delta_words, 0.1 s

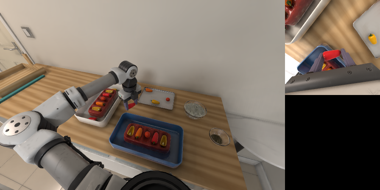R -62 476 429, 0 100 1, 73 0 68, 54. Base. Head 16 43. Camera 562, 0 68 73, 100 0 0

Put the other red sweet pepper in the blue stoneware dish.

R left 26 down 1 near 51 ccw 15 close 1 B500500500 E500500
